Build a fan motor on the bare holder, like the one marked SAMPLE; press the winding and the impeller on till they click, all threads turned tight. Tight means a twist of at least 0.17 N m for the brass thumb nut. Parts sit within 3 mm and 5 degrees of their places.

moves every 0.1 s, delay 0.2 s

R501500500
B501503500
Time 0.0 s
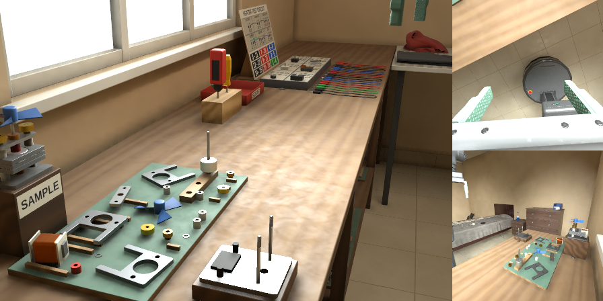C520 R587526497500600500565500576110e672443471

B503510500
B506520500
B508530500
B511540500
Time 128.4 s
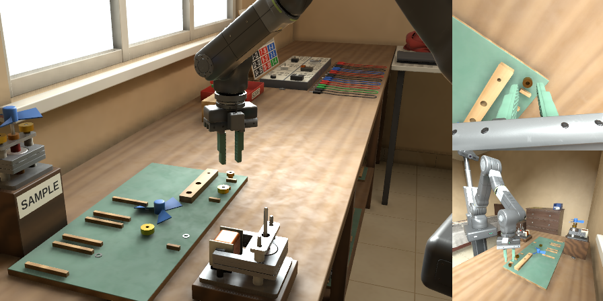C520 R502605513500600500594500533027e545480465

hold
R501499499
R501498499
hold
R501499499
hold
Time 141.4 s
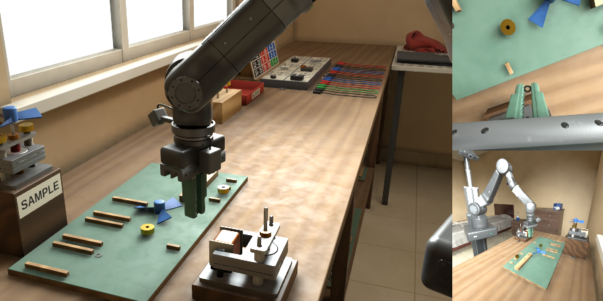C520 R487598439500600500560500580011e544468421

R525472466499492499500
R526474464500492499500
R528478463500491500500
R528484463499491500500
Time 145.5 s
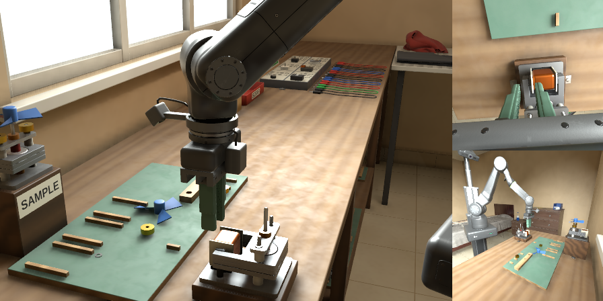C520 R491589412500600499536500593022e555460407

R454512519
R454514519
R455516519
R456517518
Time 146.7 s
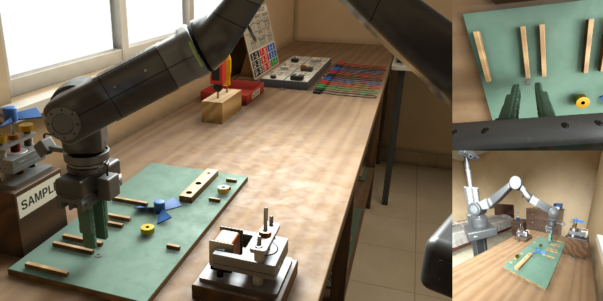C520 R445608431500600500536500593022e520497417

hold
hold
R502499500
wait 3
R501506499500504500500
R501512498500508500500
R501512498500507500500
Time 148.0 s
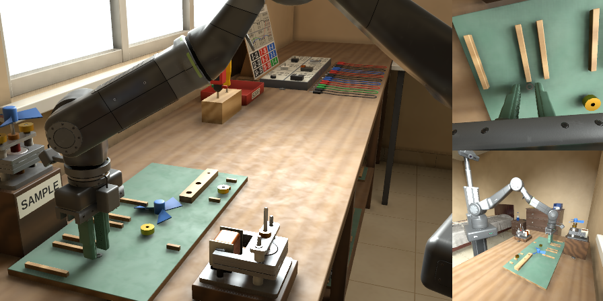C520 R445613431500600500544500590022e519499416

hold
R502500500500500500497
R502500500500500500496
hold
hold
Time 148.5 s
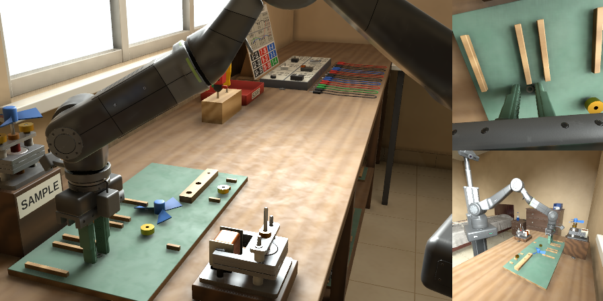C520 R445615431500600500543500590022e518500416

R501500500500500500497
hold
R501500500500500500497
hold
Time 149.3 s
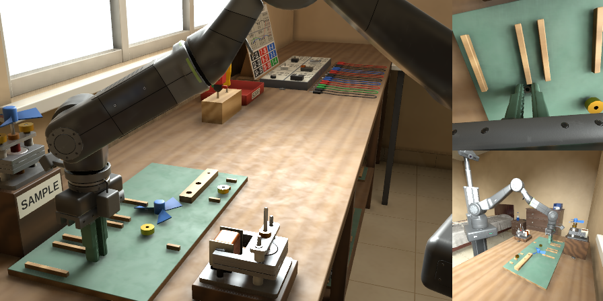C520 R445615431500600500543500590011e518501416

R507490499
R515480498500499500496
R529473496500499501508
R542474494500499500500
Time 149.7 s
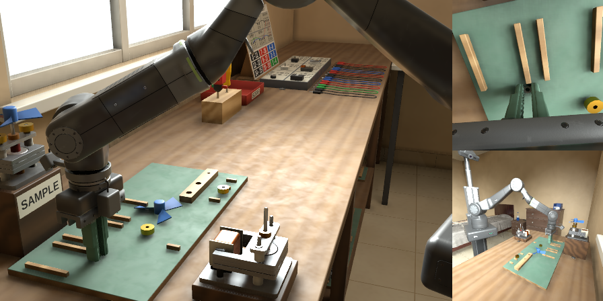C520 R446614431501600500543500590011e519499416

R549475493500498500500
R550477492
R551478492500498499500
R551479493500498499500
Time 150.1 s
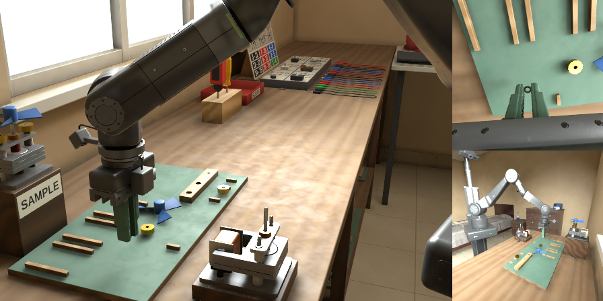C520 R462603428499600500541500591011e530482415

R551480493
R551481492500498500500
R551482492
R552483493500498499500
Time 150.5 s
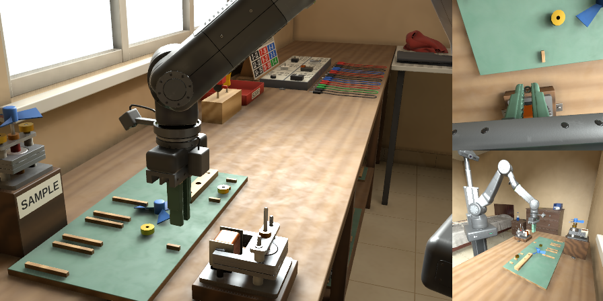C520 R484594425500600500539500592011e545467413

R552484493500498499500
R549487493
R536495495500499500500
R521502497
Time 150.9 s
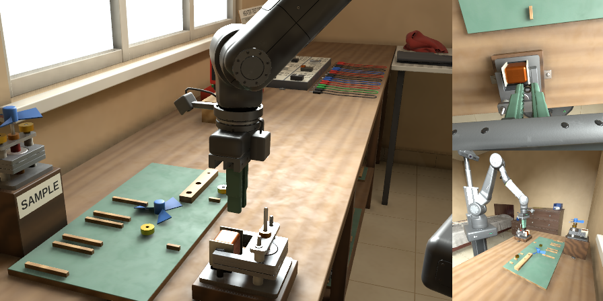C520 R506587421500600500536500593011e562455412

R509504499
hold
hold
hold
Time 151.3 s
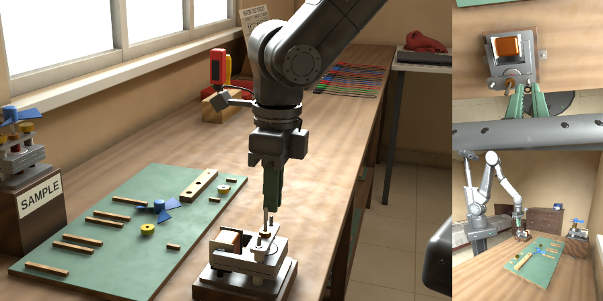C520 R516586419499600500536500593011e569452411

hold
hold
R500500501
hold
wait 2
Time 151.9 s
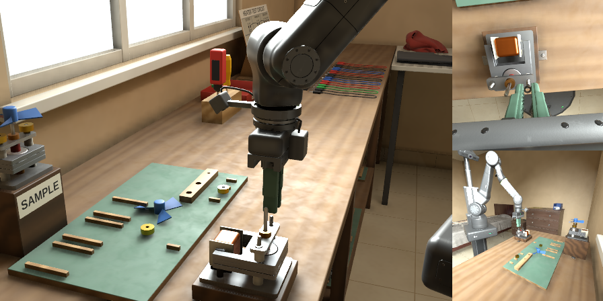C520 R516587419500600500536500593011e569452411

R501503501
R501507501
R501506501
R501504501
R501505500
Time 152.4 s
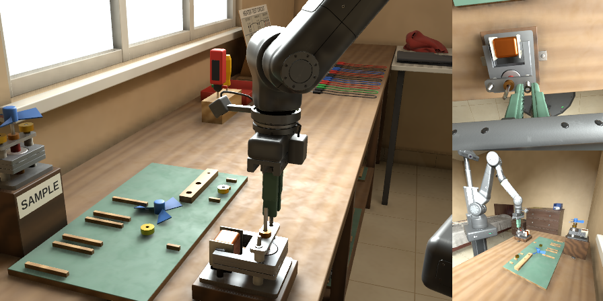C520 R516589419500600500536500593011e567453411

R501506500
R501504500
hold
hold
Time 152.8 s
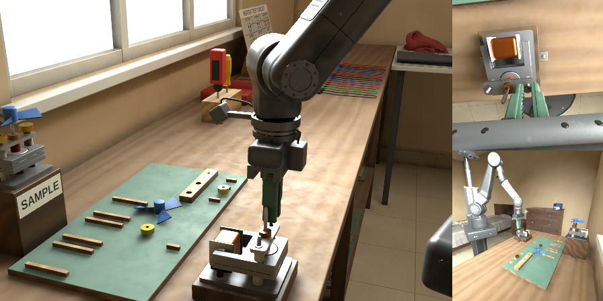C520 R516591419500600500536500593011e565454411

R501503501
R501506501
R501507501
R501505500500500500510
R501503500500500500508
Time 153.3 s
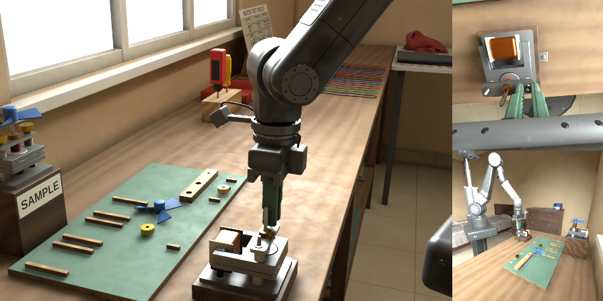C520 R516592419500600500536500593011e564455410

hold
hold
R500501500
hold
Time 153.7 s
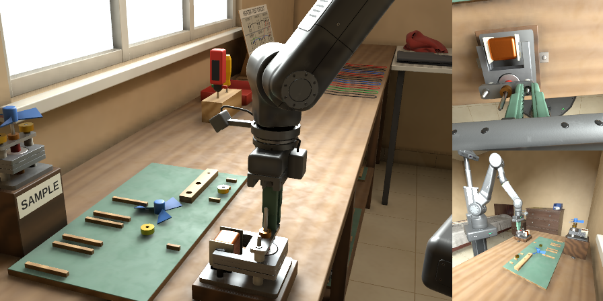C520 R516594419500600500536500593019e562455410

hold
hold
R496491503
R489482506500502500515
R476484514500505500500
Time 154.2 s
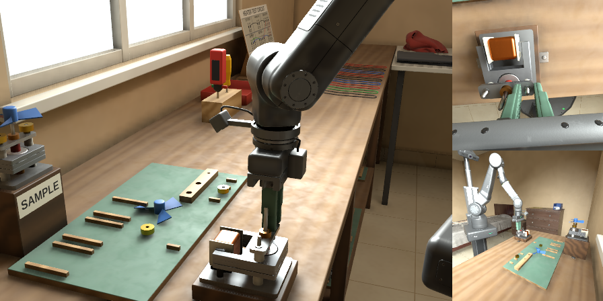C520 R516594419500600500536500593019e562455410

R463493522500507500500
R456503526500508500500
R455508526500509500500
R456511525500509500500
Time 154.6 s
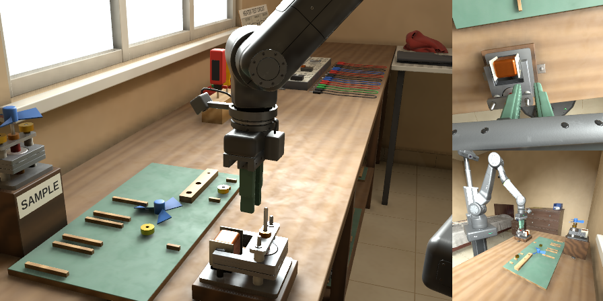C520 R506588425500600500541500591019e561456414

R456513525500508500500
R457515525500508501500
R458517525500508501500
R459519524501508501500
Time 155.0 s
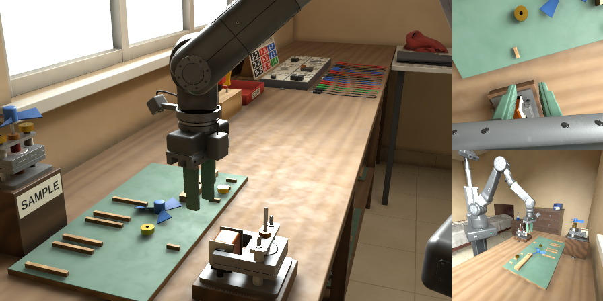C520 R486593436501600500553500585034e546466420

R462520522501508501500
R473517516500506501500
R485512509500503501500
R494505503
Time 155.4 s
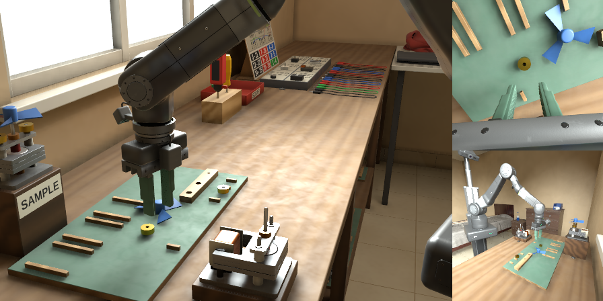C520 R468602447500600500563500578034e532480425

R499501501
hold
hold
hold
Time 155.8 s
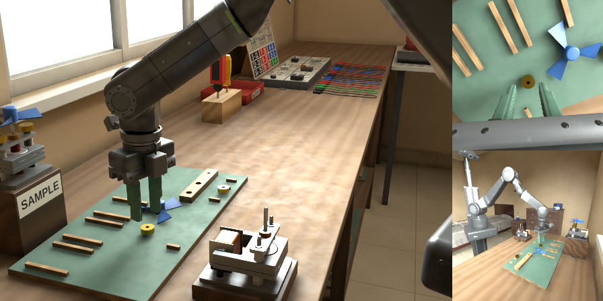C520 R463605450500600500565500576034e529484427

hold
hold
R502498499
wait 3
R501511501
R501521501
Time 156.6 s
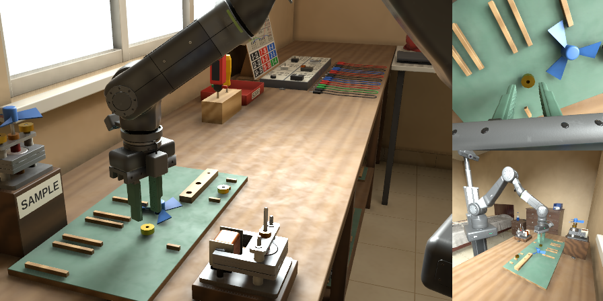C520 R464605449500600500565500576034e529484427

R501519501
R501510501
R501503500
hold
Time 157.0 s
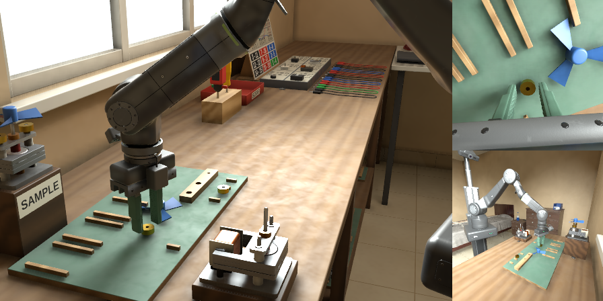C520 R463612450500600500565500576034e526488427

R501499500500500500466
hold
hold
hold
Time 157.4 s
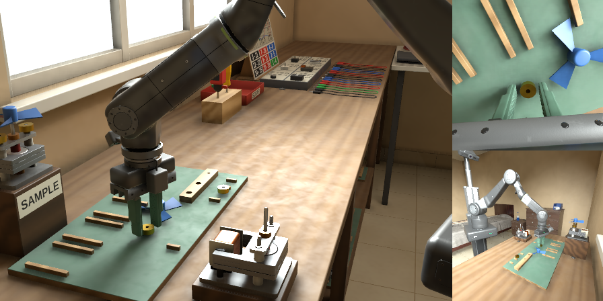C520 R463613450500600500565500576034e526489427

hold
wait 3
R504488498
R507477494500499500500
R516469486500497500500
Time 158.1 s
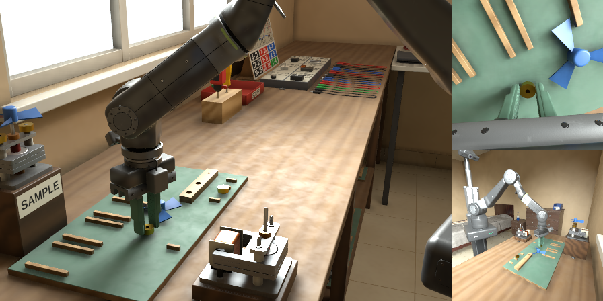C520 R463613450500600500565500576024e526489427

R524468478500495500500
R529468474500494500500
R531470473500494500500
R532472472500494499500
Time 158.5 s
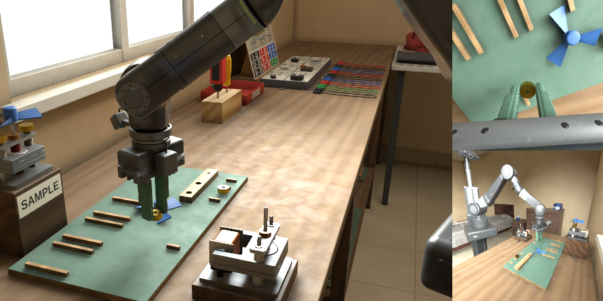C520 R469601444500600500562500579024e534478423

R532473471499493499500
R532475470499493500500
R533476470500493500500
R534477469500493499500
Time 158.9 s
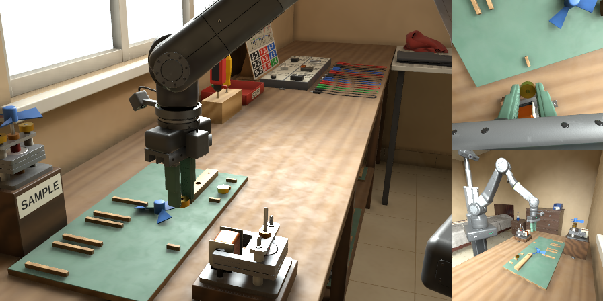C520 R482589431500600500554500584024e547465417

R534478469500493499500
R535481469500493500500
R535486469499493500500
R531501472499494500500
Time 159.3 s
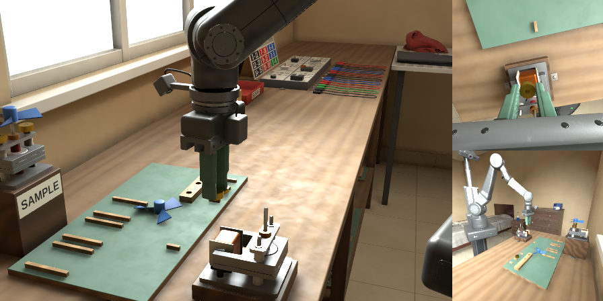C520 R496579418500600500544500590024e562455411

R524515478500495499500
R513520488500497499500
R505517497
R501509500
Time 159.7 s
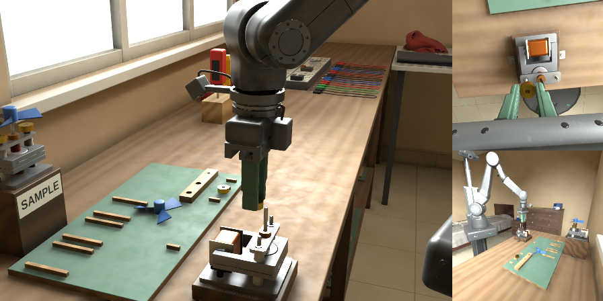C520 R509579405500600500536500593024e571452406

R501502501
hold
hold
hold
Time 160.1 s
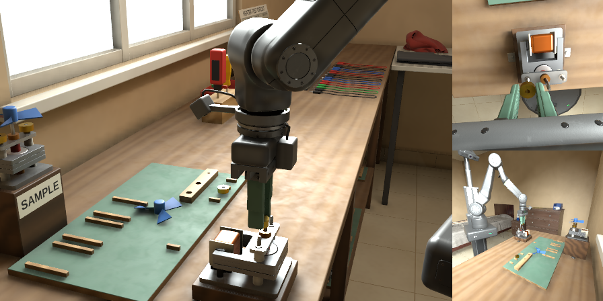C520 R510584404500600500535500594024e568453405

hold
hold
R500500501
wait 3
R501503500
R501507500
R501507500
